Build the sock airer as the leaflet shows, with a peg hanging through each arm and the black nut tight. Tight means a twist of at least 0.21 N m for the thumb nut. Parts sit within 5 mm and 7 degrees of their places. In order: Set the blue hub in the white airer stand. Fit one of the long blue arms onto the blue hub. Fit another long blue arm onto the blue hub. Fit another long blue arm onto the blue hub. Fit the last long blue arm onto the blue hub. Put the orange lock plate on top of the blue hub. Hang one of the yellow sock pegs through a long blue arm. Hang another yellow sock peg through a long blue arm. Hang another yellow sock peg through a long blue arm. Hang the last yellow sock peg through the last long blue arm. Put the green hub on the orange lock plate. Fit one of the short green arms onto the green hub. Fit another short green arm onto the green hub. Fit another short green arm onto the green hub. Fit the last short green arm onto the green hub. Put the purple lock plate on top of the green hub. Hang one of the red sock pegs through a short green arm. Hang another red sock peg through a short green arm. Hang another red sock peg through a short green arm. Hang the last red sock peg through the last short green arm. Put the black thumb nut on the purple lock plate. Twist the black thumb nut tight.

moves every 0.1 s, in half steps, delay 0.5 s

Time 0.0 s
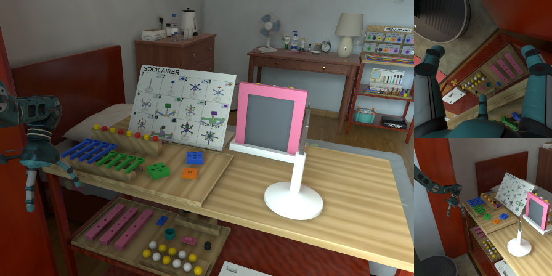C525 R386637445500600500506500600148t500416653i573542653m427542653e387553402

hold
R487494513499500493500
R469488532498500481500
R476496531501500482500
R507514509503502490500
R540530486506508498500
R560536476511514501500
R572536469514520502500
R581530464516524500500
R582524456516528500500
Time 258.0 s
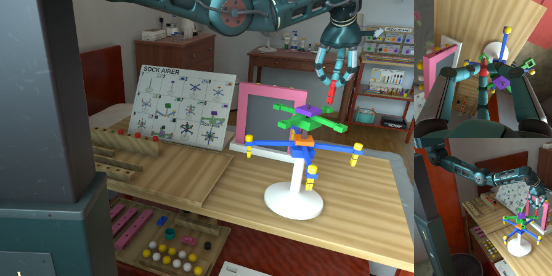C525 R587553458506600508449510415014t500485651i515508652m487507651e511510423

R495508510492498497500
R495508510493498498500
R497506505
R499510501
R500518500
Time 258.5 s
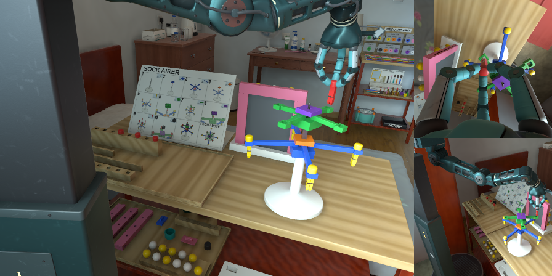C525 R587553458507599508449510415014t500485651i515508652m487507651e511510423

R500520500
R500514500499500499500
R500508500
hold
hold
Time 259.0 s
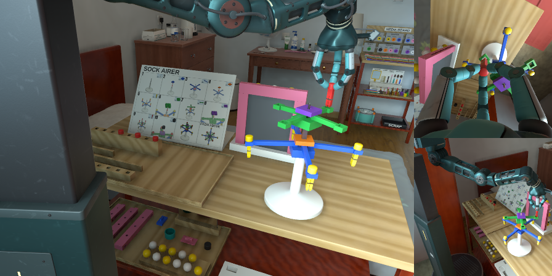C525 R586556459508600503450507414014t500485651i515508652m487507651e510511425

hold
R500518500
R500536500
R500544500
R500538500
R500528500
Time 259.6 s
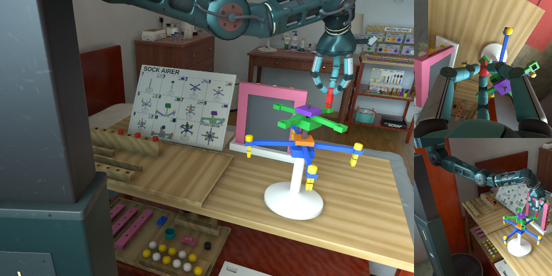C525 R586558459508600503450507414014t500485651i515508652m487507651e510512425

R500516500
R500506500
hold
hold
hold
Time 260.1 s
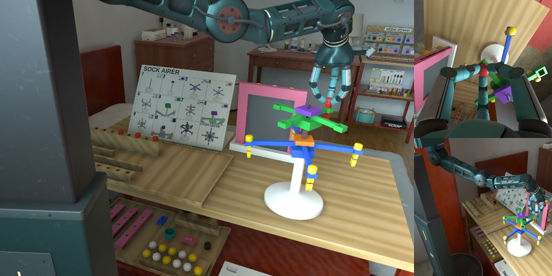C525 R586566459508600503450506414014t500485651i515508651m487507651e509514425

Rt500506497i491495495m508496496
Rt500499500i499500500m501500500
Ri501500500m499500500
Rt500499500i501501500m499501500
Rt500498500i501501500m498501500
Rt500497500i502501500m498501500
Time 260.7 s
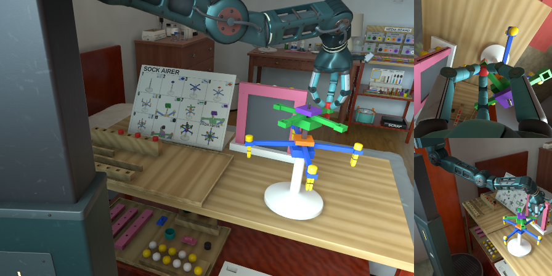C525 R586569459508600503450507414014t500485651i515508652m487507651e509514425

Rt500497500i503502500m497502500
Rt500497500i502501500m496502500
Rt500497500i502501500m496502500
Rt500497501m497502501
R500490500
R500474500
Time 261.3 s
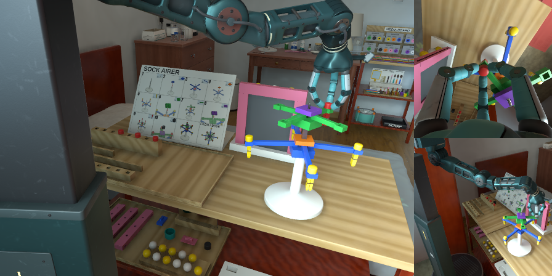C525 R586569459508600503450507414021t500481651i517510652m485509652e509514425

R484460515500498500500
R452454540499492501500
R421468559497484503500
R399488567496476501500
R387510565494466502500
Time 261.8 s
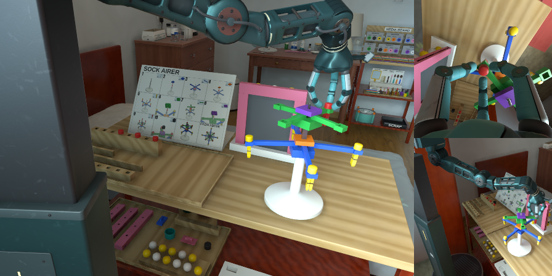C525 R586568459508600503450507414029t500477652i520512652m480511652e509514425

R382522559493458504500
R381528552493454504500
R381534549493452504500
R381538546494452505500
R382540545494452505500
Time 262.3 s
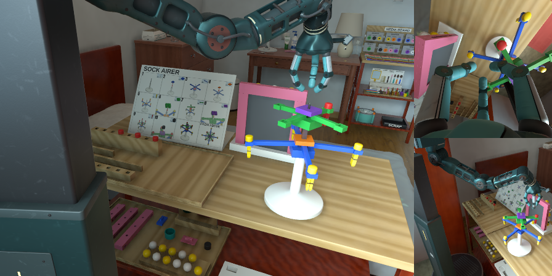C525 R572560470508600502460505409030t500476652i520512652m480512653e502525431

R381542544494452505500
R381542541494452505500
R383544539494452505500
R384546538497452505500
R383546537497452505500
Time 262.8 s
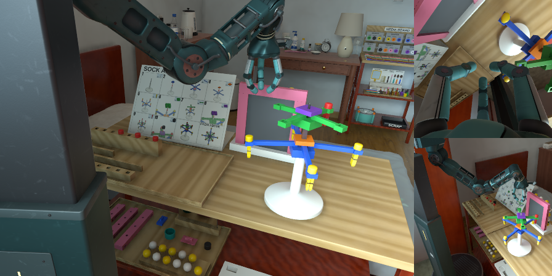C525 R540567484506600498500499400030t500476652i520512652m480512653e487541437

R383546537497452505500
R384548535498452507500
R384550535499452508500
R384550535499452508500
R384548535499452508500
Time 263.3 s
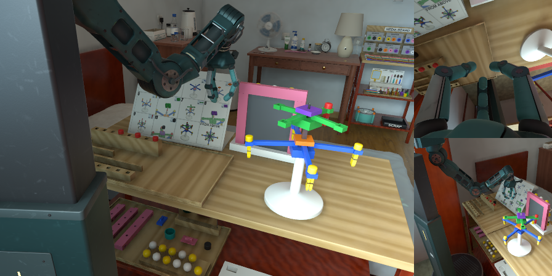C525 R509579495504600495543494410030t500476652i520512652m480512653e472551441

R386550534499452508500
R386550534501452507500
R386550537502452509500
R386550537502452509500
R390548536502458509500
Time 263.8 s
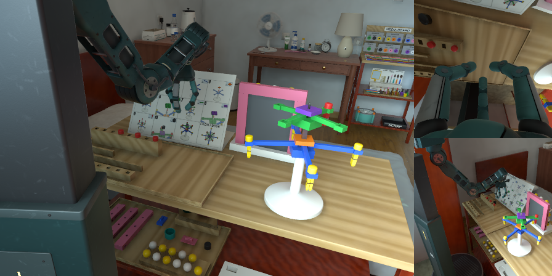C525 R477592505501600494579496438030t500476652i520512652m480512653e457556445

R397546535501468507500
R412540530502480506500
R430532524503488503500
R452520515
R471512510501498501500
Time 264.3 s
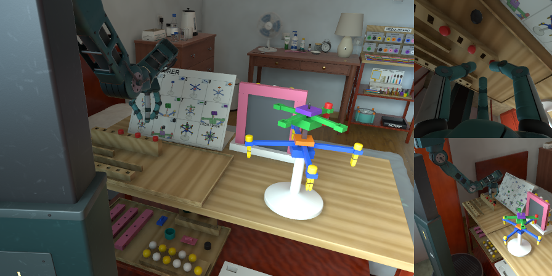C525 R449604513497600494597501475030t500476652i520512652m480512653e446555451

R486506505
hold
R500500500
R500500500
hold
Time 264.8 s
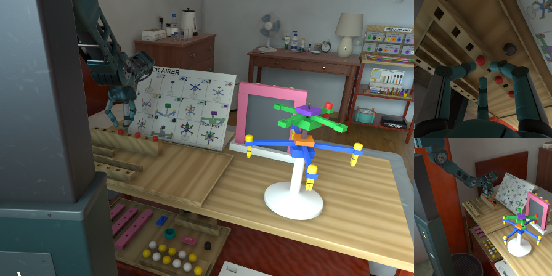C525 R424615521494600494600505497030t500476652i520512652m480512653e438549460

hold
R500514500t500505500i496498500m504497500
R500528500
R500526500t500505500i496498500m505497500
R501516501t500504500i496498500m504498500
R501508501t500504499i495497498m505497498
Rt500509496i489494494m511494494
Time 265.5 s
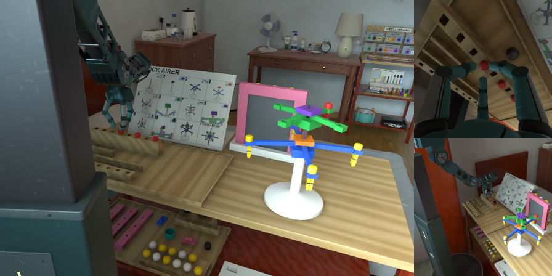C525 R422616522494600494600506498030t500476652i520512652m480512653e437549460

Rt500513493i484491490m517490489
R499498499t500513493i484491491
R500484500i484491491
R500466500
R500450500
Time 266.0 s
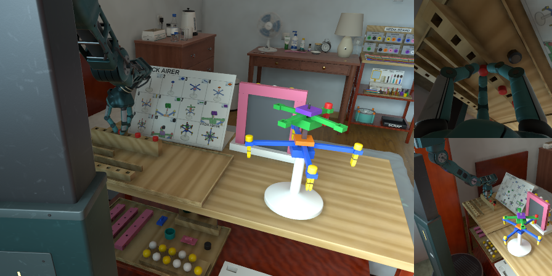C525 R422621522494600494600506498018t500483653i515509652m485509653e437547462

R501438499
R509424495499502501500
R520416490500508500500
R550418475500522500500
R576426459500536500500
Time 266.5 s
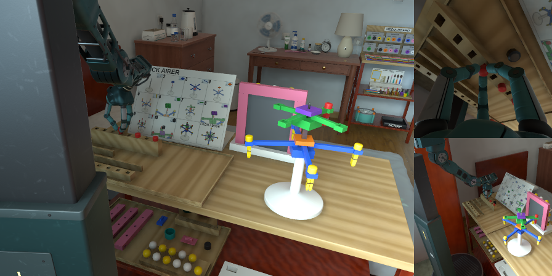C525 R422618522494600494600506498014t500485651i514508651m487508651e437549461

R595438448500552500500
R601450443500564500500
R604458443501568499500
R604462443503566500500
R604466443503564500500
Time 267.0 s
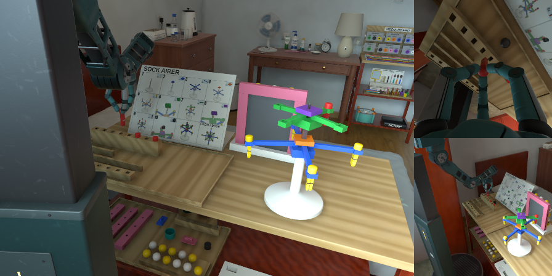C525 R428598520493600495599506490014t500485651i514508651m487508651e439552456

R604468443503562500500
R604468440503558500500
R604468440500556500500
R604468440500554500500
R603468438501552499500
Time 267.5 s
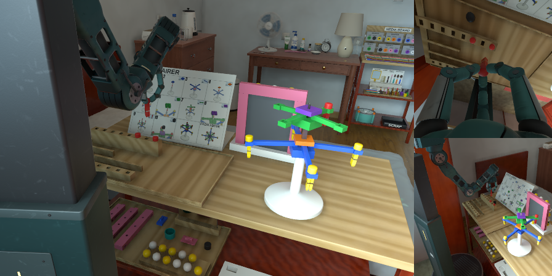C525 R454584505492600502579508439014t500485651i514508651m487508651e449560441

R602468437501550499500
R602468437501548499500
R599466437501546499500
R600466435500544500500
R599464434500542500500
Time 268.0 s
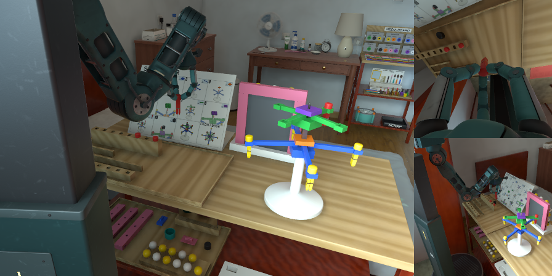C525 R482575489493599509536510407014t500485651i514508651m487508651e457562431

R595464432500538500500
R592464429500536500500
R592462426497536500500
R588462422497532500500
R582464417499528501500
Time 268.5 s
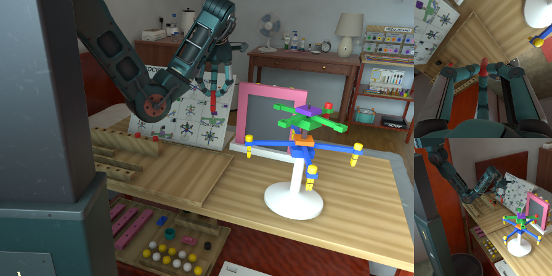C525 R510566472498599512493512401014t500485651i514508651m487508651e470559425

R572472415500524500500
R559480416500518500500
R540492425
R522500440499504499500
R509506462
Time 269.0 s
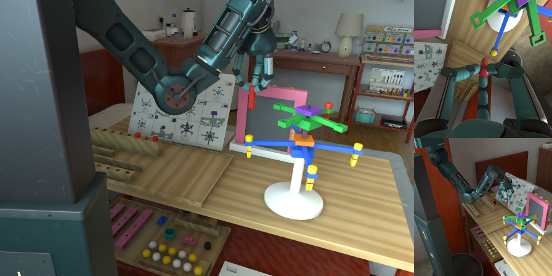C525 R535556452501599512460512409014t500485651i514508651m487508651e485550418

R503506479
hold
R499502499
hold
hold
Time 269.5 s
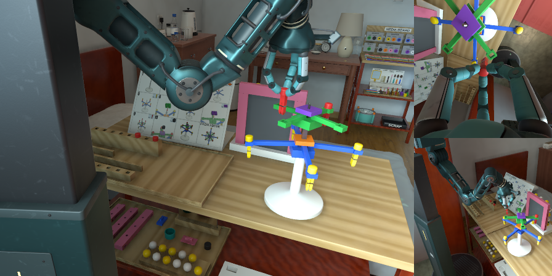C525 R549552431502599512448511415014t500485651i514508651m487508651e493545407

hold
R499504501496498498500
R497508503495498497500
R498508504497498497500
R501506501499498499500
R500512500
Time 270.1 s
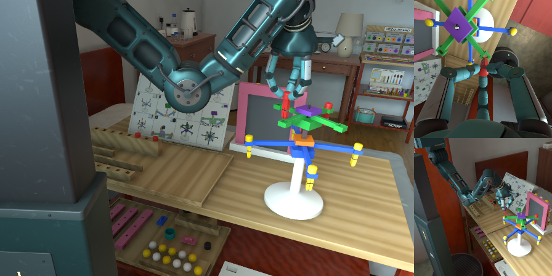C525 R549553429502599512448511416014t500485651i514508651m487508651e492545405

R500518500i484491491m516492492
R500518500
R500514500
R500508500
hold
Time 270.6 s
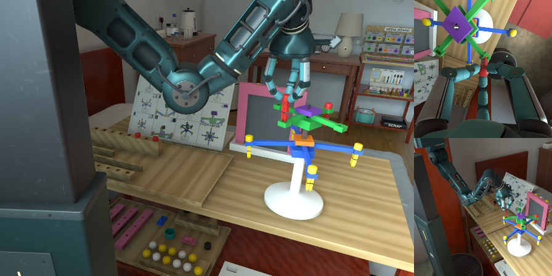C525 R549555429504600509449510414014t500485651i514508651m487508651e491546406

hold
R500518500
R501536501
R501544501
R501538501
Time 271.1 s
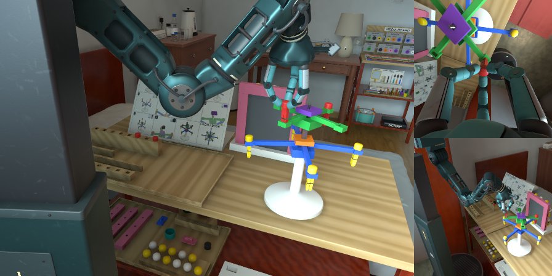C525 R549559429504600509449510414014t500485651i514508651m487508652e490548406

R501528501
R500516500
R500506500
R500502500
hold
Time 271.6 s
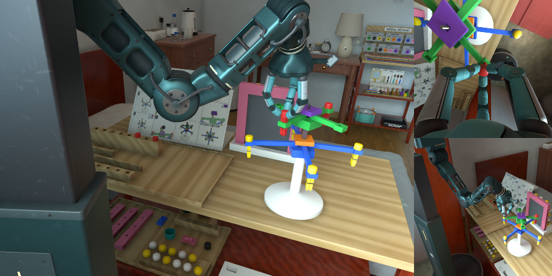C525 R549565429504600509449510414014t500485651i514508651m487508652e487550406

hold
Rt500506497i491495496m508496496
Rt500499500i499500500m501500500
Ri501500500m499500500
Rt500499500i501501500m499501500
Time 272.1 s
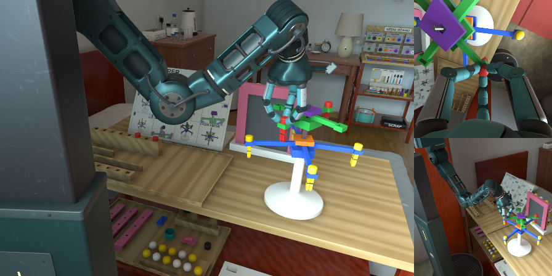C525 R549569429504600509449510414014t500485651i514508651m487508652e485552406

Rt500498500i501501500m498501500
Rt500497500i502501500
Rt500496500i503502500m497502500
Rm496502500
Ri501501500
hold
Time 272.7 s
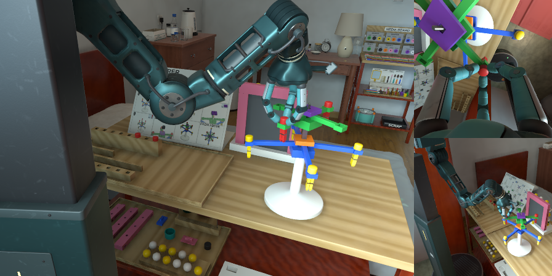C525 R549569429504600509449510414018t500483652i516509652m485509652e485552406

R500490500
R500474500
R491460514t500499500i501500500
R475452541500498500500i501501500
R455460564499492499500t500498501m499500500
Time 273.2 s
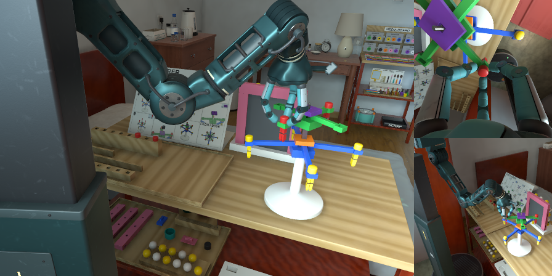C525 R549569429504600509449510414027t500478652i519511652m481511652e485552406

R438476578500488497500
R427494580500484497500
R422506577500480497500i501501501
R419514571500478497500
R417520566500476500500
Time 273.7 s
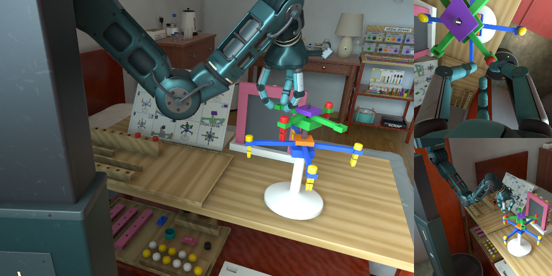C525 R546560435504599509451510414028t500478652i519511652m480511652e487550408

R417528563500476500500
R417534563500476497500
R416536559500476497500
R416540556500476500500
R417544554500476500500
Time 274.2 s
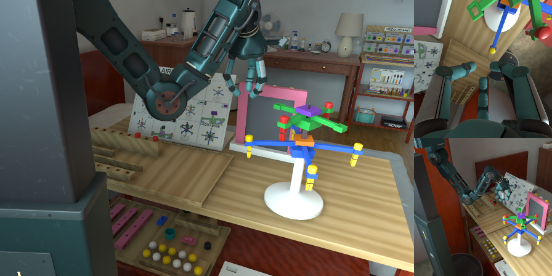C525 R526560455506599509466511406031t500476653i521512653m480512652e478555419

R416546553500478500500
R417548552501476499500
R419550550501476499500
R419552550499476499500
R419552550499476499500
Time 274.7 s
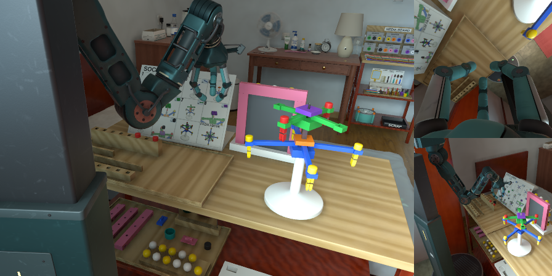C525 R506569470506599510486511402031t500476653i521512653m480512652e462562423

R420554549499476501500
R422556550500476500500
R422558550500476500500
R425558551500474500500
R426558552500474500500
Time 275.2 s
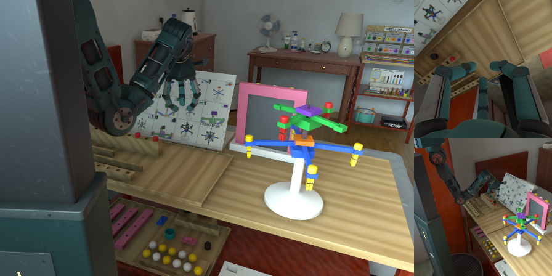C525 R481583485505599510511509401031t500476653i521512653m480512652e448567422

R427558554499476499500
R430556554499478499500
R434552553500482500500
R445546546501488501500
R458536537
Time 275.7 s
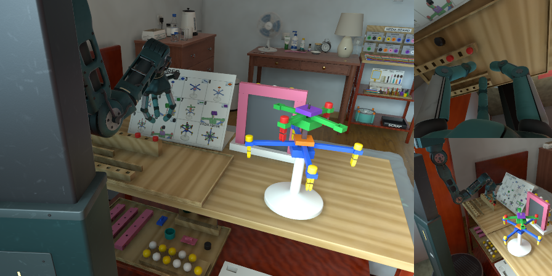C525 R460599499503600509533508406031t500476653i521512653m480512652e440568421

R472524525501498501500
R484514515
R491506508
R497502503500500500500
hold
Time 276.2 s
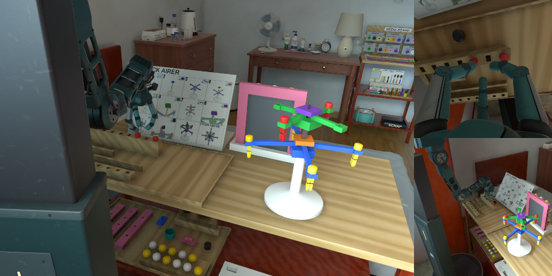C525 R443613512503600508548506412031t500476653i521512653m480512652e437567428

R500500500
hold
hold
R500514500t500505500i495497500m504498500
R501528501
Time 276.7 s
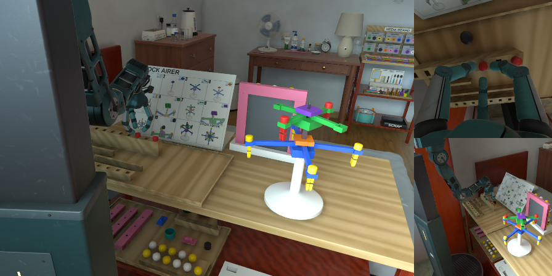C525 R440616515503600508549506413031t500476653i521512653m480512652e436566430

R501528501t500506500i495497500m504498500
R501518501t500502500i498499500
R500508500t500505498i494496497m506497498
Rt500502500i498499500m501500500
Rt500505498i493496497m507496497
R500498500t500508496i489494494m511493494
R500484500t500509495i488493493m513493493
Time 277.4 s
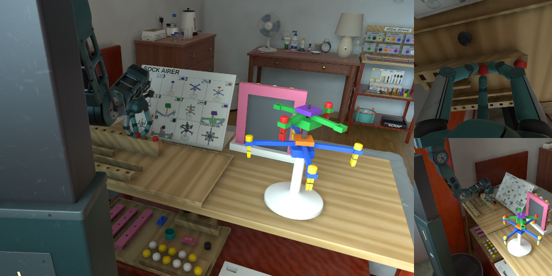C525 R440620516502600508549506413021t500481653i516509653m483510652e436566430

R500466500t500508496i489494494
R500448500t500509496i488493493m513493493
R503440497t500510496i487493493m513492493
R519436491500502500500t500510495i486492492m514492492
R539440484
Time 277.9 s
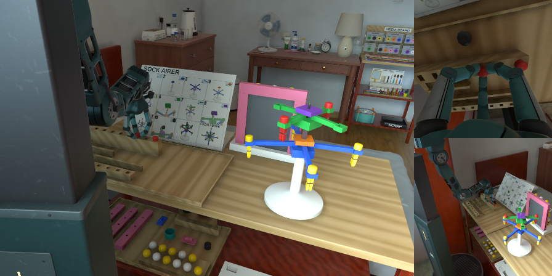C525 R440621515502600508549506413016t500484652i513508652m484509652e436566430

R563448474500506500500t500511495i485492492m515491492
R583454467499510499500t500512494i483491490m517490490
R592458462497512500500
R592458462497514500500
R591458465497516497500
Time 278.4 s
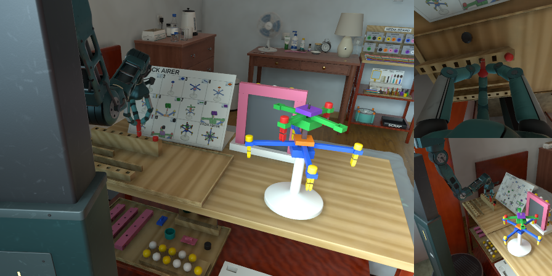C525 R442606514503600509548507412015t500485652i513507652m485509652e436566431

R591456467497516497500
R588454467497514497500
R588452467497514497500
R590450469497514497500
R588448470499514499500
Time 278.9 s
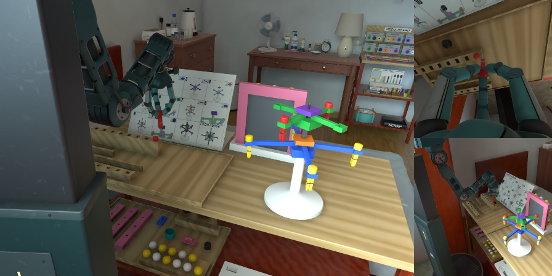C525 R462595506503600508540506409014t500485651i513507652m485509652e443566430

R587446471499514499500
R585446470499514499500
R585444470499514499500
R584444468497514500500
R584444468497514500500
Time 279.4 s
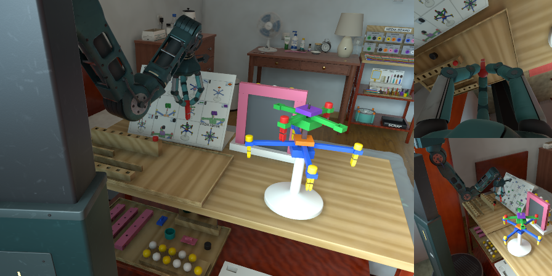C525 R487583497506600506527504404014t500485651i513507652m485509652e454562433

R587446466499512499500
R586450461500512497500
R585456457500512497500
R587464453499512499500
R588472449499512499500
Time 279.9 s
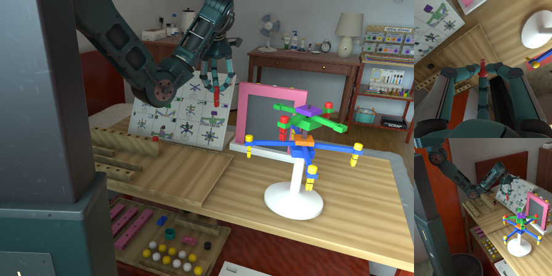C525 R512566488507600504513503401014t500485651i513507652m485509652e470554436

R584480447499510499500
R574490448501506499500
R559498456
R545500466499502499500
R527500479
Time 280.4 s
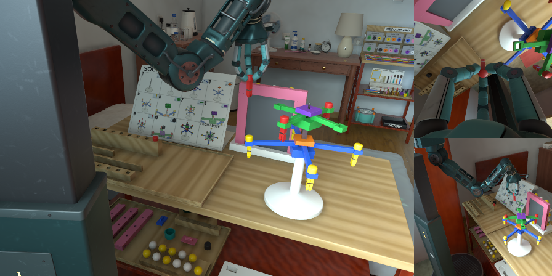C525 R533555477509600502503502400014t500485651i513507652m485509652e486543435

R515500490
R504502496
hold
hold
R500500500
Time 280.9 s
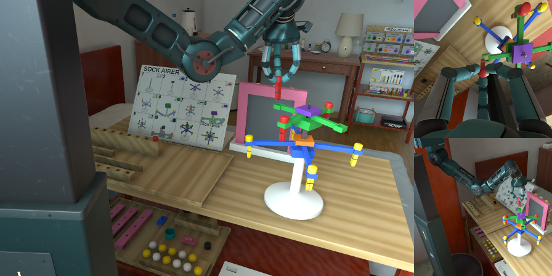C525 R552553464509600502497502400014t500485651i513507652m485509652e496535428

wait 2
R497506500
R494514500500498503500
R496520501
R500522500
R501520499
R501514499
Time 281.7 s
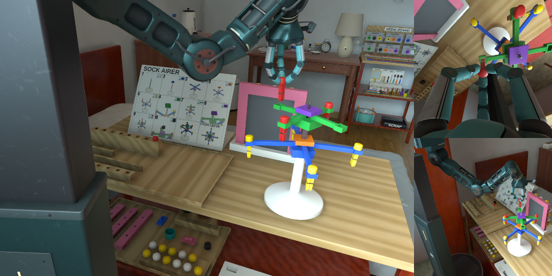C525 R554553463509600501497502400014t500485651i513507652m485509652e497535427

R500508500
hold
hold
hold
R499518499
